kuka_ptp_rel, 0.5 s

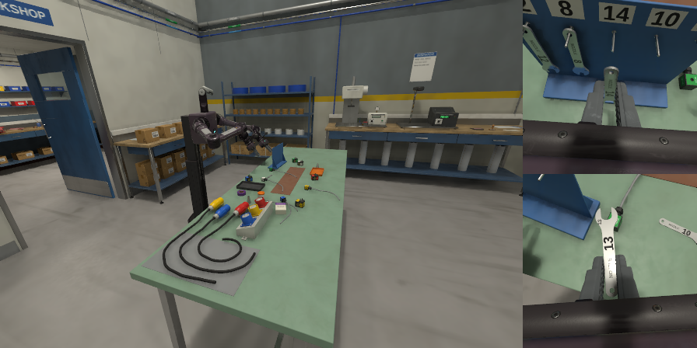R joints 62 51 -60 113 -77 -39 -48, 554 -180 152, 57 6 -82, 10 -100 0, 13. L joints 67 29 -74 90 -44 -42 101, 653 11 138, 68 -26 -68, -36 -93 0, 13. Torso joints 766. Base. Camera 776 -1996 652, -10 93 -35, 99 10 -4

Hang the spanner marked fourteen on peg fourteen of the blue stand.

R: PTP_REL {A1 0.00, A2 -0.02, A3 -0.01, A4 -0.05, A5 0.02, A6 0.01, A7 -0.04}
R: GRIP(0.2)
L: PTP_REL {A1 0.08, A2 -0.33, A3 -0.05, A4 -0.90, A5 0.36, A6 0.39, A7 -0.54}
L: GRIP(0.0)
